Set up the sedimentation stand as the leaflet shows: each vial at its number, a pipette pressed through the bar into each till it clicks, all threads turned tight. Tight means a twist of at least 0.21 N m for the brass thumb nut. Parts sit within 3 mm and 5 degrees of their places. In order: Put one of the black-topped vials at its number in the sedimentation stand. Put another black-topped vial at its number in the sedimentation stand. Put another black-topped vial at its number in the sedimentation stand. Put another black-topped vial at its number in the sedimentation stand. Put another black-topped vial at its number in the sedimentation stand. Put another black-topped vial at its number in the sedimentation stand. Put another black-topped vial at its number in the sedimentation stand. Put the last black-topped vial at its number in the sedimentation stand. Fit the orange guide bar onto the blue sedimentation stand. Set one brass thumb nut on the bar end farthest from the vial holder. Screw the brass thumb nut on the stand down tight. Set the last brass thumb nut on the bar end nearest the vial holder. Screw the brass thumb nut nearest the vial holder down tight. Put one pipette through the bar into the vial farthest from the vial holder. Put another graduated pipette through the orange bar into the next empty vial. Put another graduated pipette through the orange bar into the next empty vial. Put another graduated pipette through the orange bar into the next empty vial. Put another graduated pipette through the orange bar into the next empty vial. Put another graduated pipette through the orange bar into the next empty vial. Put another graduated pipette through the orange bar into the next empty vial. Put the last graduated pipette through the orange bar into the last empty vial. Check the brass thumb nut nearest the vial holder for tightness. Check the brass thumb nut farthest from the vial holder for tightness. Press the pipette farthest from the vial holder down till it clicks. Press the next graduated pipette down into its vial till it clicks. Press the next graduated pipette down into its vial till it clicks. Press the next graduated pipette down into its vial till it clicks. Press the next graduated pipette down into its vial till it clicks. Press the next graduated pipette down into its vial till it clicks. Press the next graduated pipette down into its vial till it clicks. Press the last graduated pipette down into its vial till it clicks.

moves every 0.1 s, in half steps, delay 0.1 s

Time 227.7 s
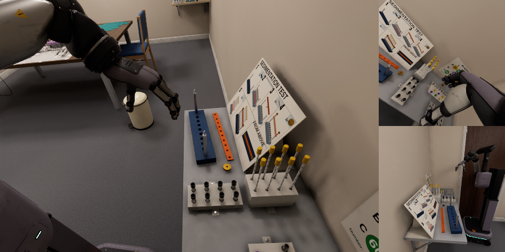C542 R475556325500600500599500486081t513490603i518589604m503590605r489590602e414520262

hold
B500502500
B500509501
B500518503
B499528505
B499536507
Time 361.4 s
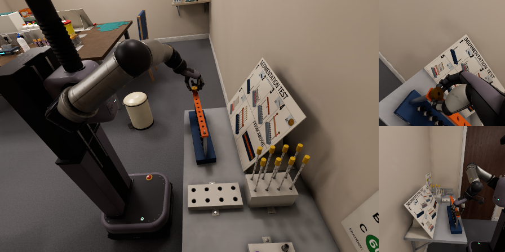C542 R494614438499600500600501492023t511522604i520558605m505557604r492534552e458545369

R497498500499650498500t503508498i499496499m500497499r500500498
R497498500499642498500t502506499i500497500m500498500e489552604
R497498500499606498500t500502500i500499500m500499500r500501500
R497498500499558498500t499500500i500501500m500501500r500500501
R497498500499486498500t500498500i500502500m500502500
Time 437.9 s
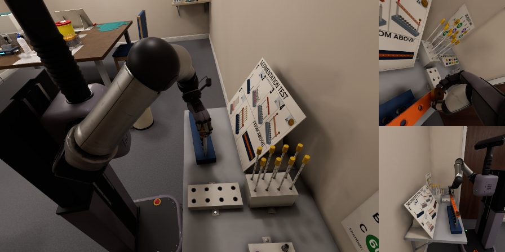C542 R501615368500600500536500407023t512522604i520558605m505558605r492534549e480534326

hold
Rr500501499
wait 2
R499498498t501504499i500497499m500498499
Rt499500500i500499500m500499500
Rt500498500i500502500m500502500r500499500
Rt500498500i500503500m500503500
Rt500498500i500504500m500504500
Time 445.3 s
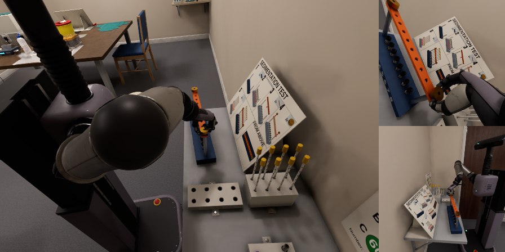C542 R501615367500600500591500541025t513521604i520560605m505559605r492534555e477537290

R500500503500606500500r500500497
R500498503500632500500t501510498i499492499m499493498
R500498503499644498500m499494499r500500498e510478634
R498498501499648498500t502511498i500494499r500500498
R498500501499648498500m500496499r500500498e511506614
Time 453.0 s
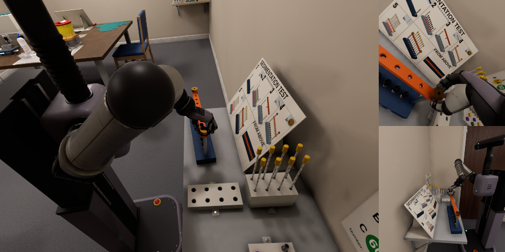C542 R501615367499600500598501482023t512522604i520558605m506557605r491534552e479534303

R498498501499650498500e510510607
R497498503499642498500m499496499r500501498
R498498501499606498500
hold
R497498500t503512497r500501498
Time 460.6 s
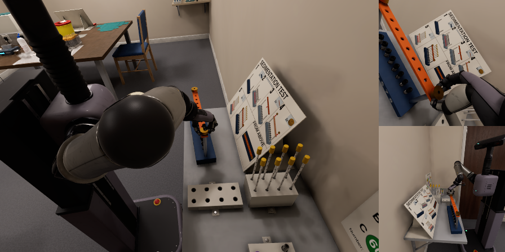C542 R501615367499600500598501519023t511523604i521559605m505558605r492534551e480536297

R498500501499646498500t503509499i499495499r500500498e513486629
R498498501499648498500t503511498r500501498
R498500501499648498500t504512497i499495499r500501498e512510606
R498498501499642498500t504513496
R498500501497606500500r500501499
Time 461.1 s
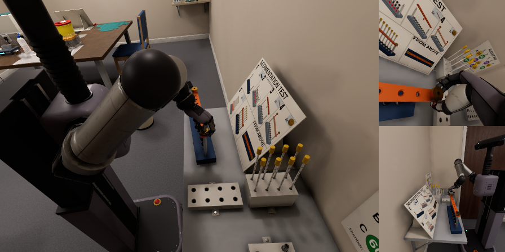C542 R501615367499600501573501432023t511522604i520558605m505557604r492535548e482535319

Rr500501499
Ri499494498
R500498497500510500500t504512497m500497499r500501499
hold
hold
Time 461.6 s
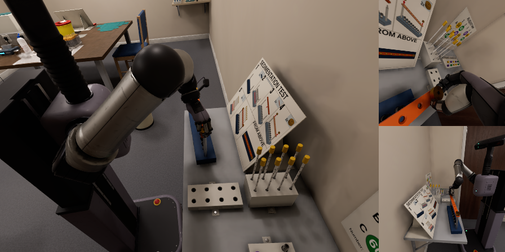C542 R501615367499600500544500410023t512522604i520559605m505557604r491536547e482536324

R502498499500502500500t502509498i499495499m500498499
R502498499500494500500t501503500i500498500m500499500
R502500499500458500500t500499500i500501500m500501500e500496476
R502500499501414502500t500498500i500502500m500503500
R502500499501378502500t500498500i500503500m500504500e494488423
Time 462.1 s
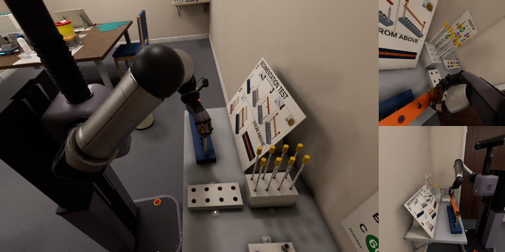C542 R501615367499600500556500417026t512520604i521560605m505558604r491536547e482535322

R500500497500360500500
R499498498500352500500i500501500m500501500e492502383
R497498500500350500500t500500499i500499500
R496498501500348500500t500499499i500499500r500500501
R498498501502356499500t500503500i499496500m500497501r500498509e485542360
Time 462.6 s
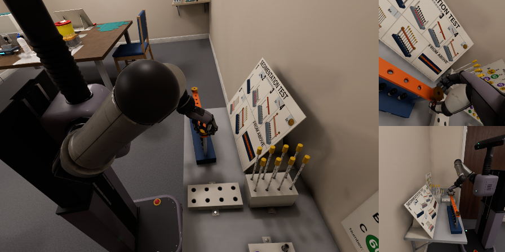C542 R501615367499600500599501487029t512519604i521561605m505560604r491536547e481534306

R498498501500392497500i499499500m500500501
R498498501t501507500i499498500m500499500r500498505
R497498503500474497500t501510498i499495499m500497499r500500498
R497498503500500500500t501507498i500496499m500498499r500500498
R497500503500540500500t501508498i500494499m500496499r500500498
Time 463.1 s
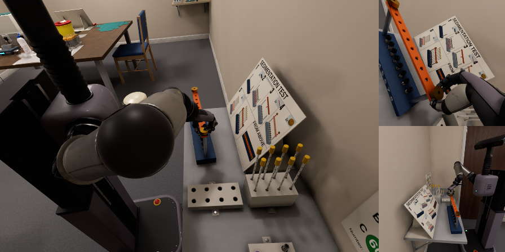C542 R501615367500600500591500541024t512523604i520560605m505558605r492534552e479540288

R498500501500582500500i500493499r500500498
R498498504500614500500t501507499e516466613
R498498504499632498500i499494499r500500498
R498498501499638498500r500500498e513484626
R498498501499640498500
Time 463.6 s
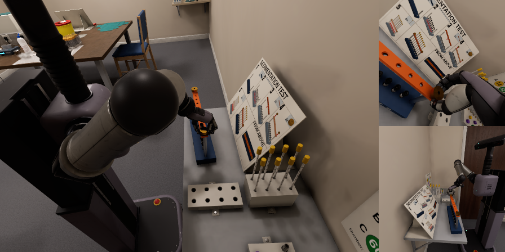C542 R501615367499600500597501477024t511522604i521559605m505557605r492534550e481534306

R498500501499640498500t503510498r500501498e511506604
R497500503499632498500t502508498i499497499
R498500501499600498500t501503500i500499500m500499500r500500501
R498498501499554498500t500499500i500501500m500501500
R500498500500488500500t501497500i500503500m500503500e502500493
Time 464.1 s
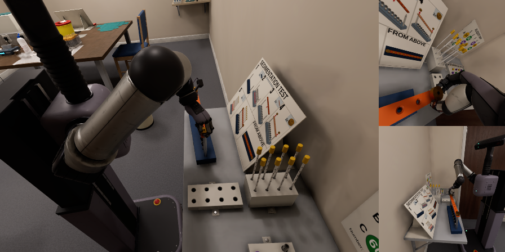C542 R501615367499600500555500416024t510521605i520559605m505557605r492534549e482535322

R500500500500430500500t501497500i500504500m500504500
R500500500500388500500i500503500m500503500e495494427
R500500500500368500500i500501500
R498498501500360500500
R498496501500358500500t501499500r500499502e490516372
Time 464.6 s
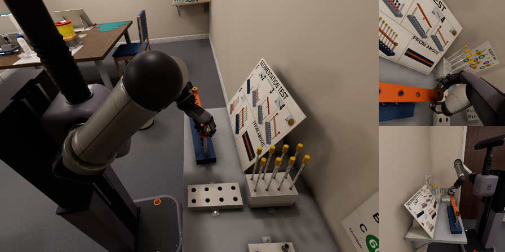C542 R501615367499600500593501463031t511518605i520562605m505560605r492534550e481534310

R497498500500356500500m500501500r500499504
R497498500502364499500t501504500i500496500m500497501r500500505
R497498500500398497500i500495500m500496501
hold
R497498503499476498500t501503499i499499499m500500499
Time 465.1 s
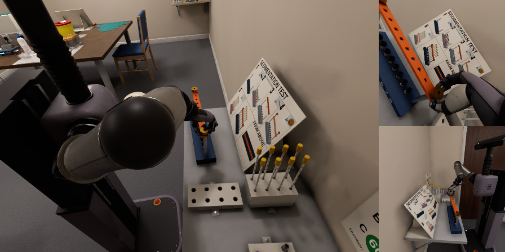C542 R501615367500600500592500539026t512521605i521560606m505558606r492534555e479540289

R498500504500500500500t501506498i499497499m500499498r500500499
R497500503500542500500t501510497i499495499m500497498r500500497
R497500503500582500500i499494499m500496498e516474576
R498498504500614500500m500496499
R498498504500630500500t501505499i499495499r500500498
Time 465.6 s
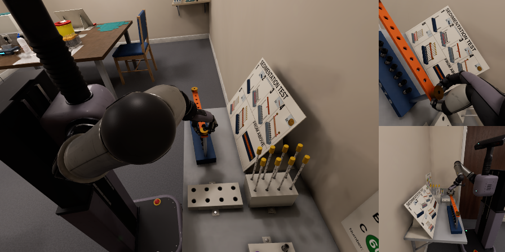C542 R501615367499600500599501512023t512523604i520560605m505558604r492534552e480537296

R500498503499638498500t502506499r500500498e513482626
R498498501499640498500t502508498i500495499r500500498
R498498501499640498500t503511497r500500498e512504606
R498498501499634498500t502509498
R498498501499600498500t501503500i499499500m500499500r500500501
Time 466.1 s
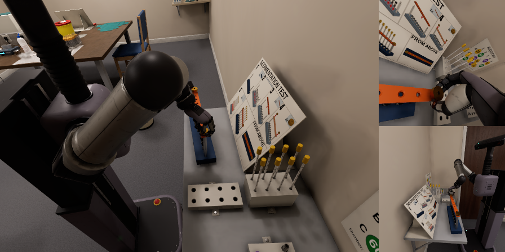C542 R501615367499600501572501430023t511522604i521559605m505557604r492534549e482535318

R500498500499556498500t500499500i499501500m500501500
R500498500500488500500t500498500i499503500m500503500e502502493
R500500497500430500500t500498500
R499500498500388500500t501499500e495494427
R499500498500368500500i500499500
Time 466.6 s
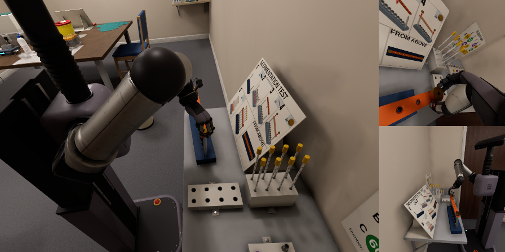C542 R501615367499600500574501433029t511519604i520562605m505559604r492534551e482535317

R498498501500360500500e491506389
R498498501500358500500
R498498501500356500500t500499500
R497498500499364498500t501503500i500497500m500498501r500500505e484542368
R497498500500398497500i500499500m500500501r500500504
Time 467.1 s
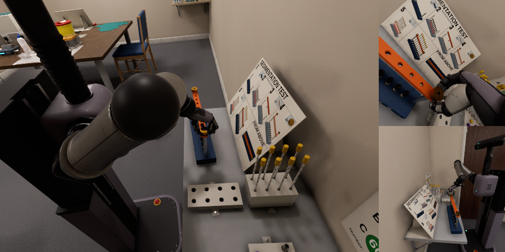C542 R501615367499600500598501518028t512519604i520560605m505559605r492534552e480538295

Rt501507499i500498500m500498500r500500502
R497500503502476499500t501510498i500495499m500496499r500500498
R498500504500502500500t501510497m500496498
R498498504500542500500t501511497i499492498m500495498r500500498
R498498504498582501500r500500498
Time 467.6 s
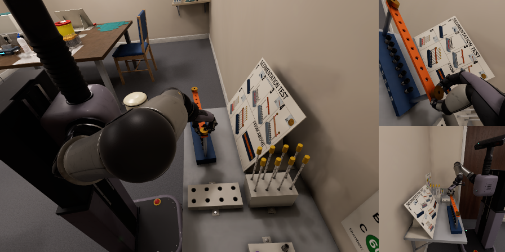C542 R501615367500600500593500538023t512523604i520560605m505558604r492534552e479541288

R498498504499614498500t502510498r500500498
R497498503499630498500t502508498i499494499m500496499r500500498e515468627
R498498501499638498500t503510498r500500498
R498498501499640498500i500494499m500496499r500500498e514494617
R498498501499640498500t503511497r500501498
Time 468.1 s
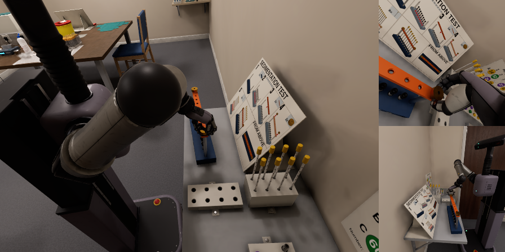C542 R501615367499600500595501469023t511522604i520559605m505557604r492534550e481535306

R498498501499634498500t503512497e510514589
R498498501499600498500
hold
Rt504512497r500501499
hold
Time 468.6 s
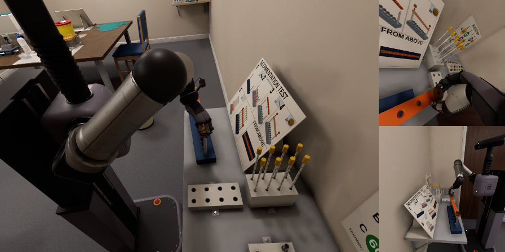C542 R501615367499600500553501415023t511522604i520558605m505557604r492535548e483536321

hold
R502500499500502500500
hold
hold
Rt503509498i499496499m500498499
R502500499500494500500t501503500i500499500m500499500
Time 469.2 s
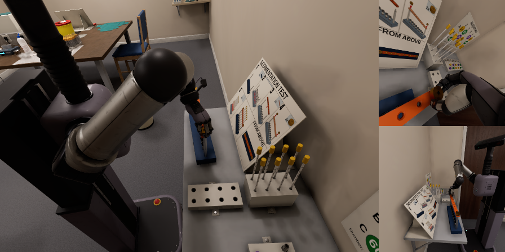C542 R501615367500600500551500414023t512522604i520558605m505557604r492536547e483537322

R502500499500460500500t500499500i500501500m500501500
R502500499500420500500t500498500i500502500m500502500e495490454
R500500500500386500500t500498500i500503500m500503500
R499498498500368500500e493496406
R497498500500360500500i500501500
